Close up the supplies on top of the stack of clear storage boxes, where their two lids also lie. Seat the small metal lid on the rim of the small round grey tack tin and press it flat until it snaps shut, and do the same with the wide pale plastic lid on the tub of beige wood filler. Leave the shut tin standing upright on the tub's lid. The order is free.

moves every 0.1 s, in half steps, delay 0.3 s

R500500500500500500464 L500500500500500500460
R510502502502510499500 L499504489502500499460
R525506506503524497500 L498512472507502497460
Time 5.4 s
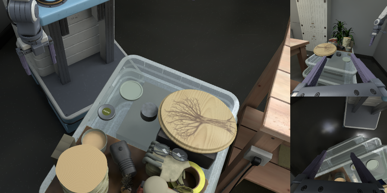C557 R434720417500600500582500557080e434597461 L557704500477512403404482521080e569623561

R543512511506542495500 L499522450513502494460
R555516514510556493500 L501532429517502490500
R563518517512566492500 L499538412519504489500
R569520517511570491500 L498542400521504488500
R572522518513574490500 L494542395522504490500
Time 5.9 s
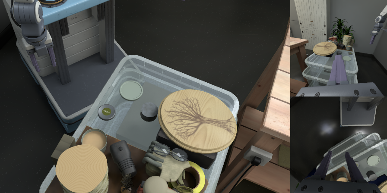C557 R440722419503600503592497539044e435598459 L557707493476518405404483521000e571622554

R574522517513574490500 L490542392522502490500
R574524517513576490500 L486540392520502491500
R573524515513576490500 L481540392519502489500
R571526516513576490500 L478538394519502489500
R571526516513574490500 L471538394519502489500
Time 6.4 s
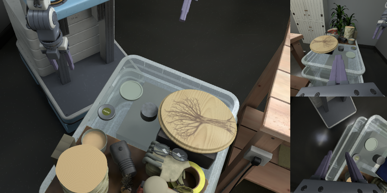C557 R455726422512599508598489486044e440600454 L555716471475534409403487522000e571620529

R571526516511574491500 L466538397519502489500
R570528514511574491500 L460540399517502490500
R569530512513574490500 L455542402517502490500
R568530513513574490500 L450544406520502491500
R565532512513574490500 L448546410520504491500
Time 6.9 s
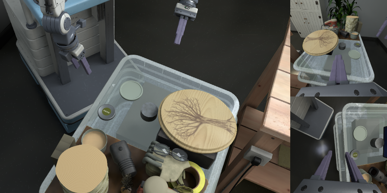C557 R470732426523597507576487436044e446603449 L549724449477548416403492522000e561620505

R564534510511574491500 L446548415522504490500
R563536508511574491500 L444552420521504488500
R559538508511574491500 L442556426521504488500
R555540510511572491500 L442560432521504488500
R552542507511570491500 L447562438521502488500
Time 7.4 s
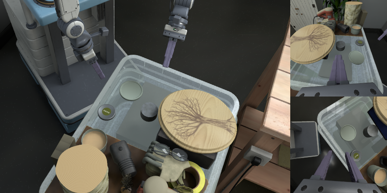C557 R484739428532595501531490405044e456608444 L539734429478562425403495524000e546622487

R546542505509566491500 L455560450521502488500
R538538502508560494500 L463554462518502492500
R529532500506546495500 L475542474513502494500
R517518499505528496500 L485524487507502497500
R506508499
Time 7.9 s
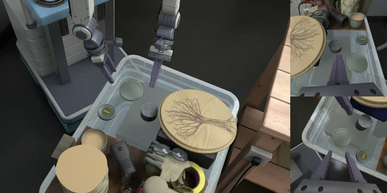C557 R495748430535593491482498402044e468616441 L528747417482574435403499526000e533628475

hold
hold
R501516497 L499516498
R504530494 L497530497
R506542493 L494542496
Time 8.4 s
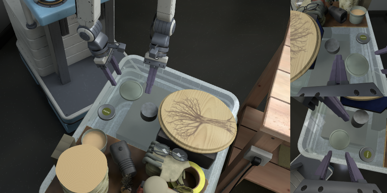C557 R497751430536593489470500405044e472618440 L526750415483577438404500527000e531630473

R504544494 L493544499
R503540497 L496540500
R500536500 L498536501
R500530500 L500530500
R500524500 L500524500
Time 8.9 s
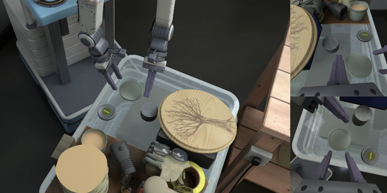C557 R498758429536593489470500405044e476626435 L525758415483577438404500527000e532637469

L500516500
hold
R500506500
hold
hold
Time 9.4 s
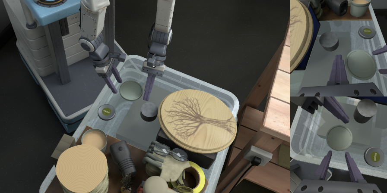C557 R498762429536593489470500405044e478630432 L525762415483576437404500527000e532641467

R504502500 L499502503
R511500499 L497500503
R514498498 L494498507
R516500497 L491498509
R514500496 L488498508
R509500496 L489500505
R509500496 L491500504
R509496496 L489498505
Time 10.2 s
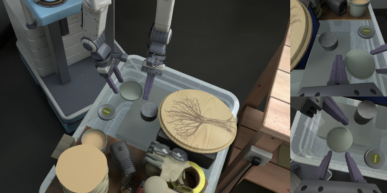C557 R500762429536593489470500405044e479630434 L524762416483576438404500527000e531640467

R507484492 L487486501
R505464487499502498500 L485468496
R502440479 L483444488501506502500
R499422474497504497500 L477426480501508502500
R491416462498506496500 L469422466501510502500
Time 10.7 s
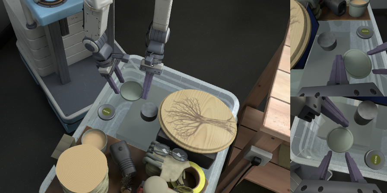C557 R500761429534593490470501405044e478627435 L523760416484576437403501526000e530638468

R485422448498508496500 L460426452503510501500
R475440430498510496500 L452446434503512501500
R470458419496510495500 L447462423501512502500
R466474412496510495500 L445480418501512502500
R464484413498510496500 L442490417501512502500
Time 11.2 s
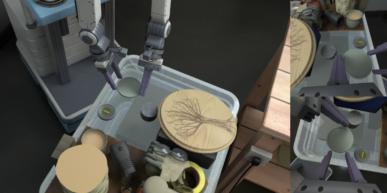C557 R496747422533594488465501406044e466614441 L519745408481577438405501530000e525627473

R466488417498510496500 L444494422501512502500
R469490422498510496500 L447496428501512502500
R475490430497508497500 L453496436501512502500
R478490438497508497500 L457498445
R484490446 L463498453501508502500
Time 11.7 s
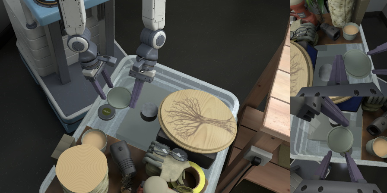C557 R488743406533593485458501409044e456614436 L509741391476577440407501537000e519632469

R487492453 L467500462
R493492466498502496500 L476500476
hold
hold
hold
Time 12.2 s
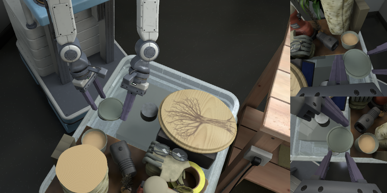C557 R482742396532593483454500411044e452615433 L503741380474577442409501542000e516637466

hold
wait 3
R501494478496500500500 L482502489497502503500
R492494459492500502500 L474502472494502507500
R482494438489500505500 L464502450491502509500
R477494425487500506500 L458502438489502509500
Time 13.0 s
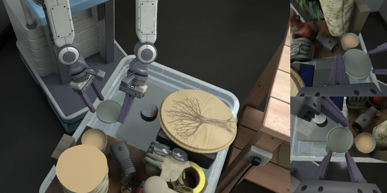C557 R481742394532593483454500411044e452615433 L502740378474576441409501542000e515638465

R473494418484500508500 L455502430488502512500
R471496419484500508500 L454502429486504513500
R476498428485500507500 L458506438488504512500
R481504438489500505500 L463510449491504509500
R487510453492498502500 L471516465
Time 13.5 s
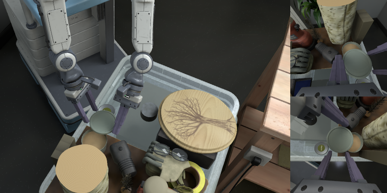C557 R475742381527593476454490412044e449617430 L496741365470570435409499542000e513647461

R493516466 L477522480497502503500
R495516476 L479522488
R499512478 L481520491
R500508480500500496500 L479514492503502501500
R501504482504500494500 L479512492506502499500
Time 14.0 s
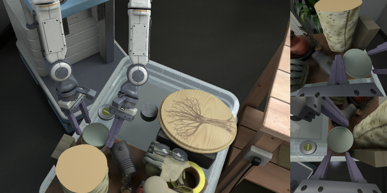C557 R471745373524593472455485412044e448621425 L492744357467566432409498542000e512657458

R501502482507500490500 L480510494510502498500
R501504484508500490500 L480510496513502494500
R502508486514500487500 L481516498517504490500
R503510488517500485500 L484518499519502489500
R504508489514500487500 L486516502516502492500
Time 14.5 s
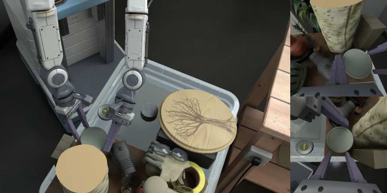C557 R470747371527593475454490412044e446624422 L491746354469569435409499542000e510661457

hold
L487508506506502499500
hold
hold
hold
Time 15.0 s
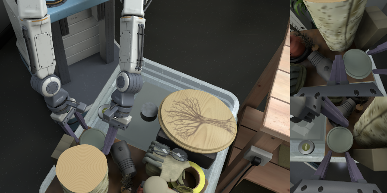C557 R469748370533593483454500411044e443627419 L490748353473576441409501542000e509666456

hold
R501500497 L493504503
R498498501 L496502502
R495494503 L501500497
R493488503 L505494497
R496474502498504496500 L510476502
R503460497496510495500 L515452513
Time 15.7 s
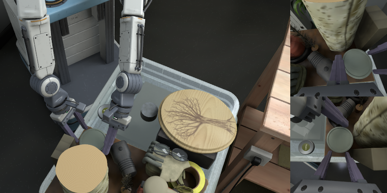C557 R469748370533593483454500411044e443627420 L490748353473576441410501543000e509667456

R521462488495518494500 L522426525
R537476481494522492500 L531412539
R552490474494522492500 L546410556
R553500471494520492500 L557420575502500499500
R549508473495516494500 L568438590505498497500
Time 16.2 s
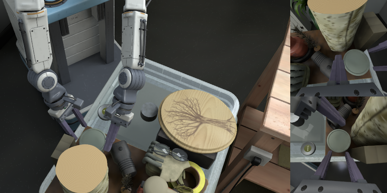C557 R470743369534591479448500415044e443623423 L493740355472576442410500543000e511655458

R538514478497514493500 L576456599507498497500
R526518486 L579468605509498496500
R514520492 L580474606509498496500
R505520497 L580476606509498496500
R500518500 L582476606507498497500
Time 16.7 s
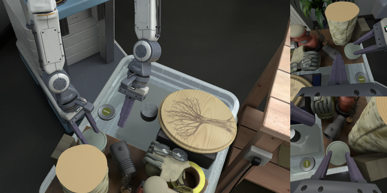C557 R480744364536589471437500422044e448626421 L506725372474578443409500542000e517631469

R499516503 L582476606507498497500
R499520503 L582478606508498498500
R499524503 L579478605510500498500
R498528505501500502500 L579476605510500498500
L581476604509500496500
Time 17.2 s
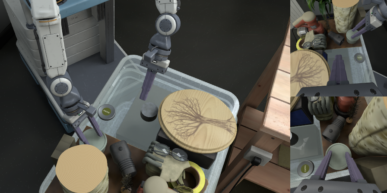C557 R481746363537588470437500423044e449628420 L523719394477581447409501540000e525617482

L581476604507498497500
L576478599507498497500
L571480593507498497500
L560482578
L548486562505500497500
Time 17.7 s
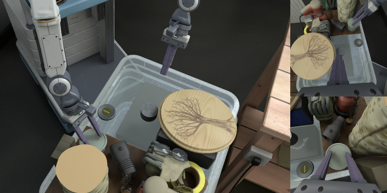C557 R481746363537587469437500423044e449628420 L540714417479584451408500540000e531608496

L531492539
hold
L504500505
hold
hold
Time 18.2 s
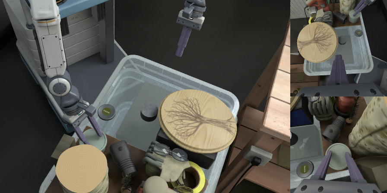C557 R481746363538587469437500423044e449628420 L550711431480586454408500539000e533604504

hold
hold
L500500496
hold
hold
L501502497
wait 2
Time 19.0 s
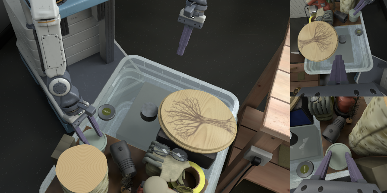C557 R481746363538587469437500423044e449628420 L551711431481587454408500539000e533604504

hold
R499512503 L500500500500500500540
R501498502 L500500500500500500540
R500480504 L500500500500500500540
R502466510 L500500500500500500540
R506464528501492502500 L500500500500500500537
R511474552501484502500
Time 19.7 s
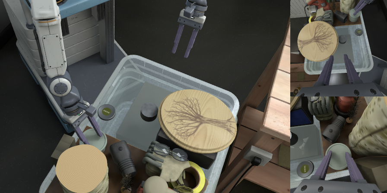C557 R481746363537588470437500423044e449628421 L551711431481587454408500539043e533605504

R518490582501474502500
R523496602500468500500 L500500500
R526502614501464502500
R526508614501462502500
R523522602503466501500
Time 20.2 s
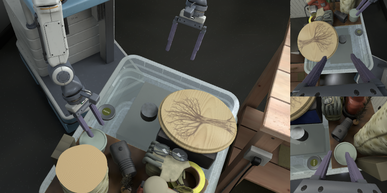C557 R484741375539589475447500415044e450621426 L551711431481587454408500539080e533604504

R519536588502470499500
R515544570502476499500
R511544552500480500500
R508532532501486502500
hold
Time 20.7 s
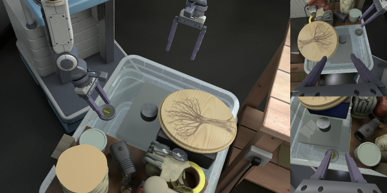C557 R488745396543589485468500405044e453620428 L551711431481587454408500539080e533604504

hold
hold
hold
hold
hold
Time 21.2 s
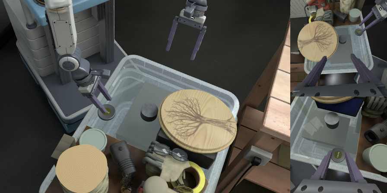C557 R489749400544589488474500404044e455622427 L551711431481587454408500539080e533604504

L501500502
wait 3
R500512500500500500536
R500526500 L498500501
R500540500
R502546499
R502544499
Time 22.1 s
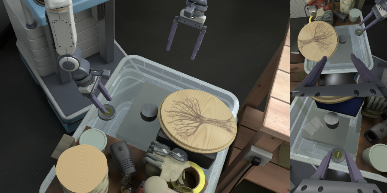C557 R489750399544589488474500404062e455623425 L551711431481587454408500539080e533604504

R500540500
R500532500
R500524500
R500514500
hold
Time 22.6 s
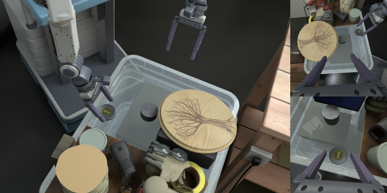C557 R490759399544589488474500404080e457631420 L551711431481587454408500539080e533604504

hold
hold
R500500500500500500460
R500500500500500500460
R500500500500500500460
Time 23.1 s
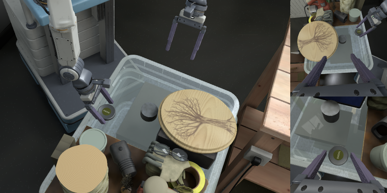C557 R490762399544589488474500404080e457633419 L551711431481587454408500539080e533604504

R500500500500500500490
R500500500500500500490
R500500500500500500490
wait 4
R503482501
R509462500
R524438500
R542428501
R568438500
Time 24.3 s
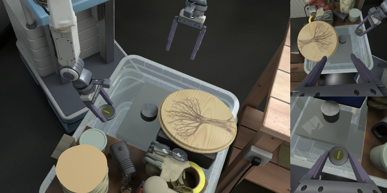C557 R490760399544589488473500404065e457630421 L551711431481587454408500539080e533604504

R586456500
R588474499
R575484501
R548490500499500498500
hold
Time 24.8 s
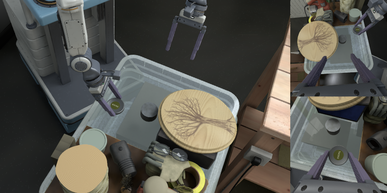C557 R502749399543589488474500404065e464623430 L551711431481587454408500539080e533604504

hold
hold
hold
hold
hold
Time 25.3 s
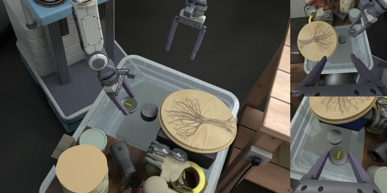C557 R510747399544589488474500404065e467623432 L551711431481587454408500539080e533604504

hold
R524500500
R548502500
R568502500
R575502501
R574502499
R567504498
R550512499
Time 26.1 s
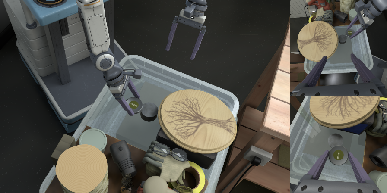C557 R517747399544589488474500404065e472625433 L551711431481587454408500539080e533604504

R532520498
R517526499
R508524498
R503520501
R498516501
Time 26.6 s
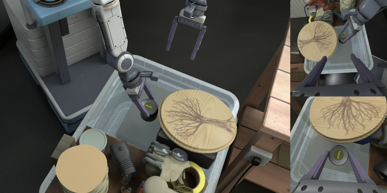C557 R529750399544589488474500404065e478629434 L551711431481587454408500539080e533604504

R497518503
R497522503
R497522503
hold
hold
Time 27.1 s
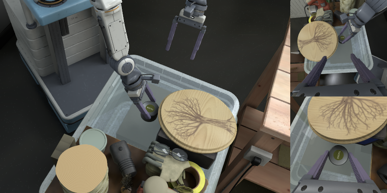C557 R529752399544589487474500404065e479631433 L550711431481587454408500539080e533604504

hold
R496498500
R492474497
R485438491501496502500
R478406481500494500500
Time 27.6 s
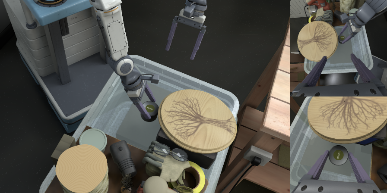C557 R529752399545588487474500404065e479631433 L550711431481587454408500539080e533604504

R456406467500490500500
R434422453501490502500
R416448442501488502500
R406468435500488500500
R402482431500488500500
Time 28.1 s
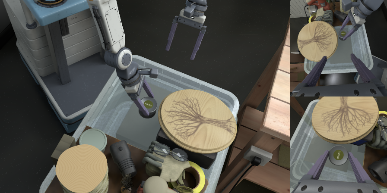C557 R524739395545589489477500403065e470621435 L551711431480587454408500539080e533604504

R401488429500490500500
R405492432500490500500
R409492436500490500500
R422492446500492500500
R438494456498494501500
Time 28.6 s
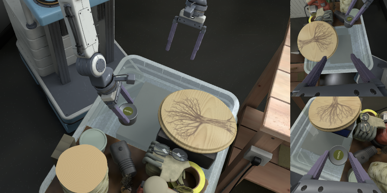C557 R505733381545589494486500401065e456620429 L551711431480587454408500539080e533604504

R461496472
R481498487
hold
hold
hold
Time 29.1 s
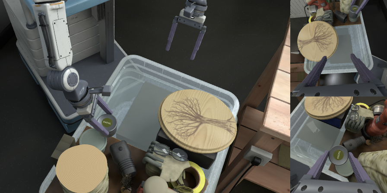C557 R491731372545589495490500400065e449623424 L551711431480587454408500539080e533604504

R483500488
R467502476
R454502466
R454504466
R460510470
